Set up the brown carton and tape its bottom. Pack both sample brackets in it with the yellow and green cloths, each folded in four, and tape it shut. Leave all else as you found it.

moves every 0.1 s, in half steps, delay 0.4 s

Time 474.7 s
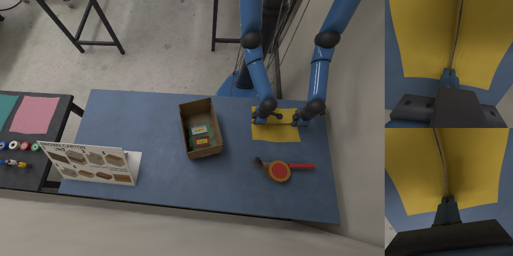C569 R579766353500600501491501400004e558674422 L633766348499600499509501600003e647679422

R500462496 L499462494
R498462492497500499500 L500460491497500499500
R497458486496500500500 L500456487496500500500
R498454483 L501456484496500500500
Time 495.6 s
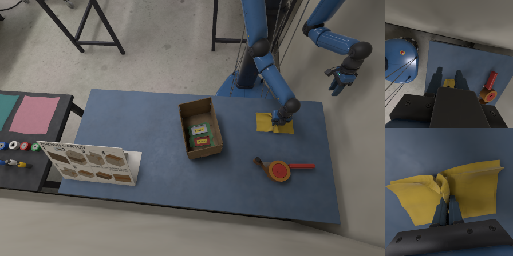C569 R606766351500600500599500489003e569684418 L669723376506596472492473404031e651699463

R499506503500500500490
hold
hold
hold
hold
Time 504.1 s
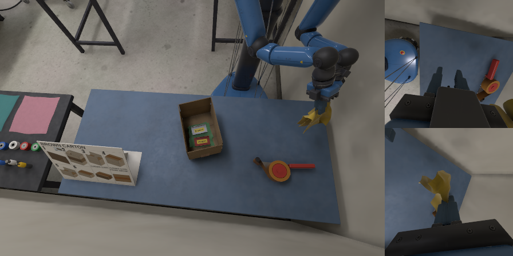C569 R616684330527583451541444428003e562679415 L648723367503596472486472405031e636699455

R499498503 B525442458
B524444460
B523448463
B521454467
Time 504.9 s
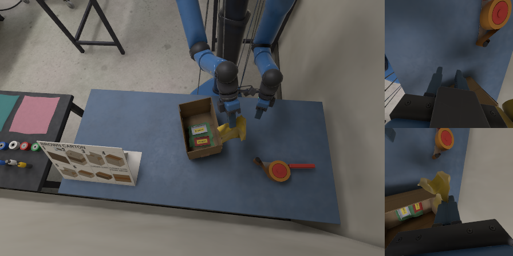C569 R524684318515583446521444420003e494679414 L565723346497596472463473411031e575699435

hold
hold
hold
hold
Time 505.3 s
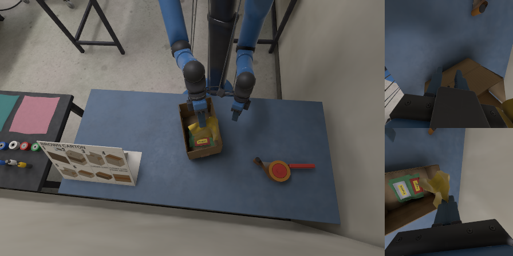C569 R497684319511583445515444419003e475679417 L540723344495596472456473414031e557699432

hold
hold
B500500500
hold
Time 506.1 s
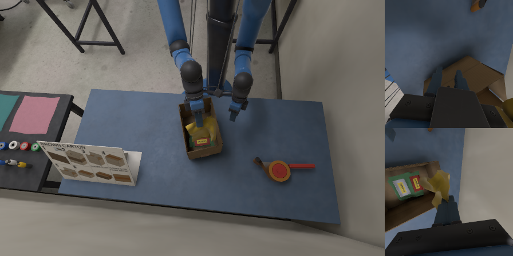C569 R496684320510583445515444419003e473679417 L538723344495596472456473415031e556699432

hold
hold
hold
hold
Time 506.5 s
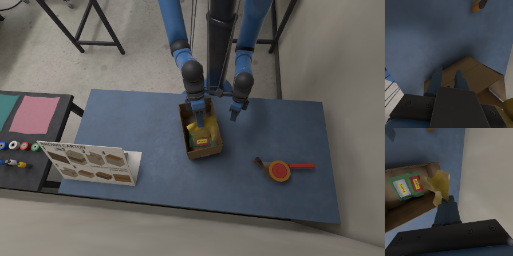C569 R497684320510583445515444419003e474679417 L539723344494596472456473415031e556699432

hold
hold
hold
hold
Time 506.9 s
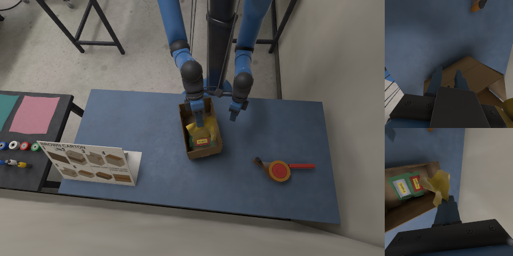C569 R496684320510583445515444419003e473679417 L539723344495596472456473415031e556699432

hold
R501502502503500501500
R502506504505500502500
R500510504508500503500
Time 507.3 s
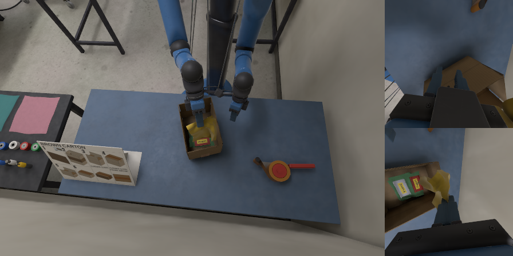C569 R497684320510583445515444419003e474679417 L539723344495596472456473415031e556699432

R499514507513500503500
R498518510517500503500
R498520510517500503500
R498520510517500503500
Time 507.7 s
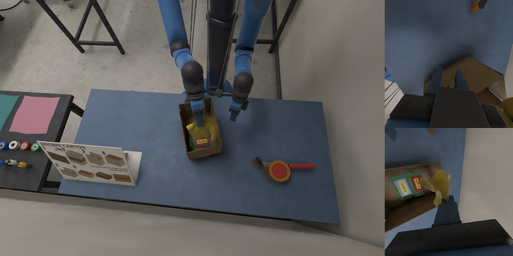C569 R497685320510584447516446418003e474679417 L539723344495596472456473415031e556699432

R499522512520500504500
R500526509518500504500
R500532504515500504500
R499542503513500503500
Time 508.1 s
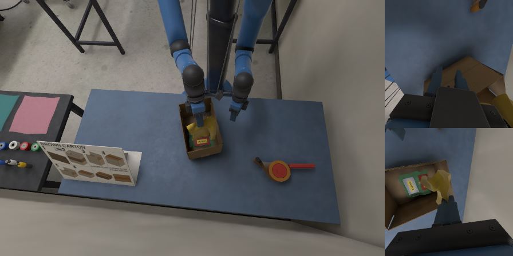C569 R496689322508590456517456412003e474677414 L539723344495596472456473415031e556699432

R499550498512500501500
R500554496510500502500
R502554495508500503500
R504554494507500501500
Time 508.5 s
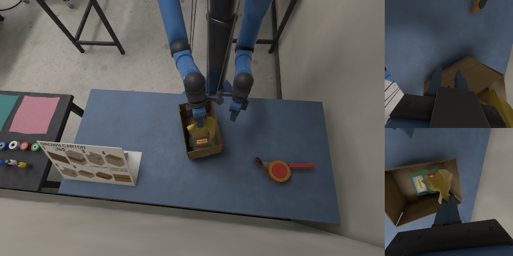C569 R496694323506594467518467407003e475674412 L539723344495596472456473415031e556699432

R503552492507500501500
R502548490
R501546488504500500500
R502544486
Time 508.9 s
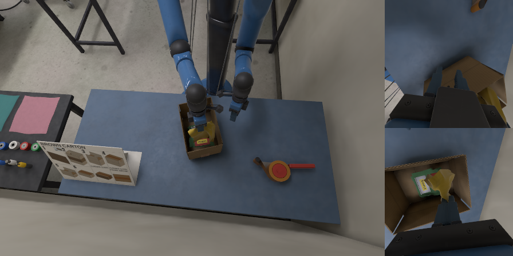C569 R496707323505597477518476405003e475673411 L539723344495596472456473415031e556699432

R502540486502500499500
R503536487502498499500
R504530489502498499500
R501522493502500499500
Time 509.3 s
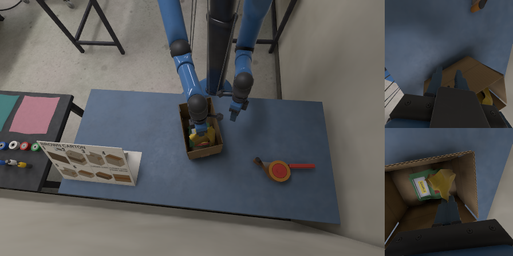C569 R497717321504598481518480404003e475671408 L539723344495596472456473415031e556699432

R500512496
hold
R500500500
hold
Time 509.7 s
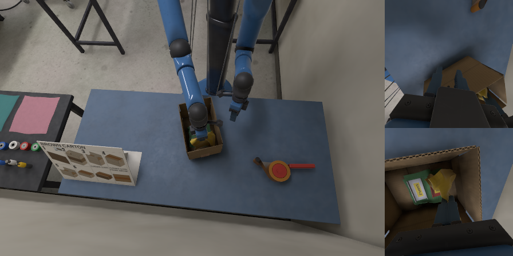C569 R497727317505598483519482403003e476667405 L539723344495596472456473415031e556699432

hold
hold
hold
R499500498497500499500
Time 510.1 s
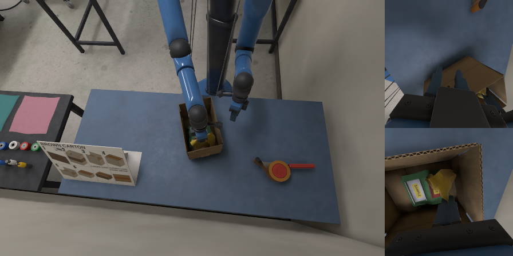C569 R497729317505598483519482403003e476666404 L539723344495596472456473415031e556699432

R500502496495500498500
R501502493492500497500
R499500489487500497500
R497502486486500498500
R499504485486500498500
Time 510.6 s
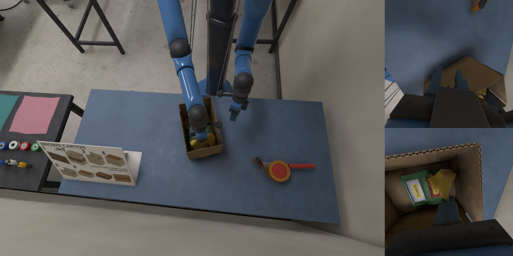C569 R497729316505598482519482404003e475667404 L539723344494596472456473415031e556699432

R500506487485500496500
R499510489487500496500
R499512489487500497500
R502512490489500496500
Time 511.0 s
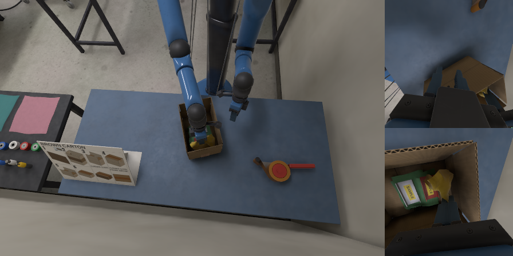C569 R497730313507596473519472406003e475670407 L539723344495596472456473415031e556699432

R502516495492500497500
R500516496
R499516498499500498500
R500514500
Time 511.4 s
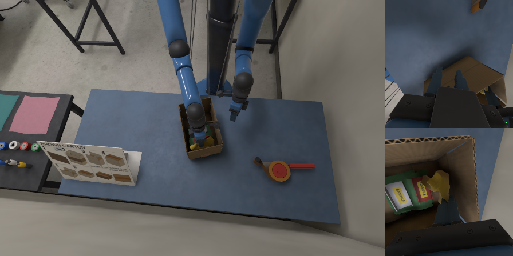C569 R497732311509593463518462409003e474673410 L539723344495596472456473415031e556699432

R500510500499500498500
R500506500
hold
hold
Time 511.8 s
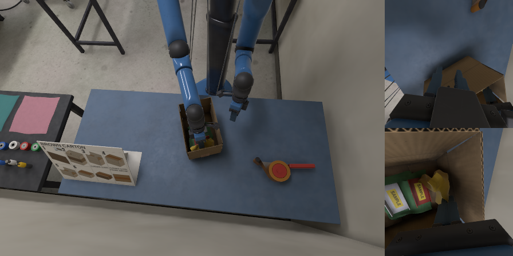C569 R497735310510591461517460410003e473674411 L539723344495596472456473415031e556699432

hold
hold
hold
R500500504502500499500
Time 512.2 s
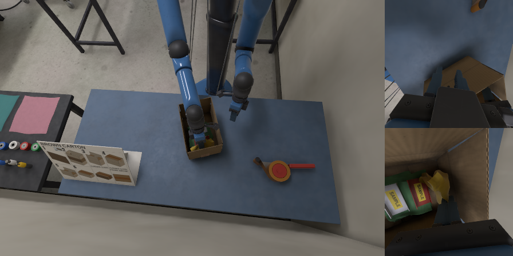C569 R497737310511591461517459410003e473674411 L539723344495596472456473415031e556699432

R498500510504498500500
R496502518507498501500
R495502525509500500500
R494502528509500500500
R495502530511498499500
R495502530513498500500
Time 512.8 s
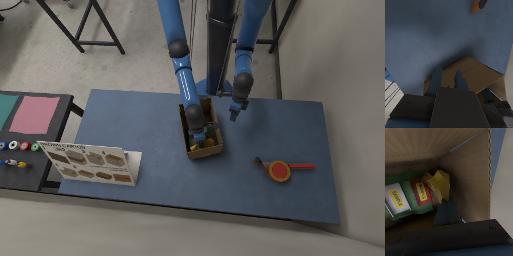C569 R497737311511592462518461410003e473674411 L539723344495596472456473415031e556699432

R494504528513498500500
R494506528511500499500
R494508528511500499500
R496508527513498498500
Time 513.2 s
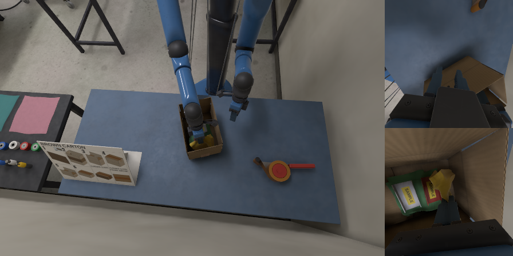C569 R496738317512594469518467407003e472676413 L539723344494596472456473415031e556699432

R496508527513498498500
R496512524511500499500
R497512521508500498500
R497508517506500499500
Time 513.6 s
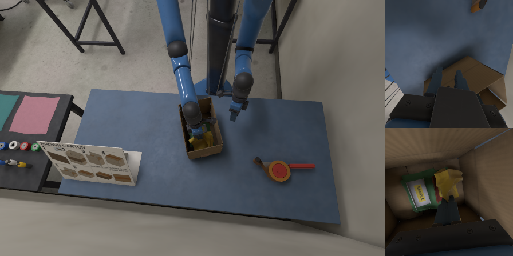C569 R495739324513597479519477405003e471678415 L539723344494596472456473415031e556699432

R496506511504500500500
R498502505
hold
hold
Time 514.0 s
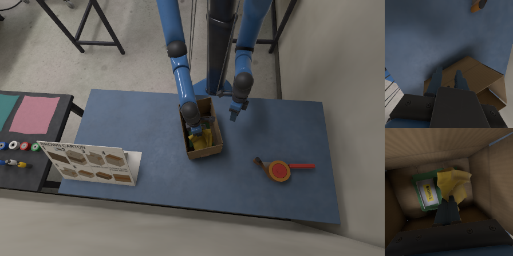C569 R494742329515598486519483403003e470679416 L539723344495596472456473415031e556699432

hold
hold
R500502504502500499500
R500506509
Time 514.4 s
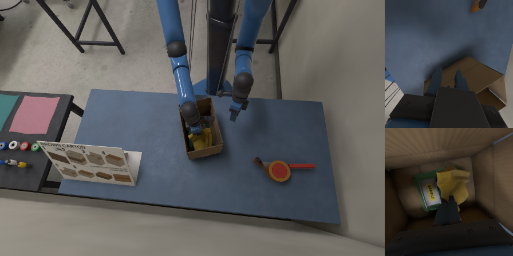C569 R494742330515598487519484403003e470679416 L539723344495596472456473415031e556699432

R496510515504500498500
R496512518504500500500
R495516521506500499500
R496518522506500499500
R494518523507500501500
R494516523505500502500
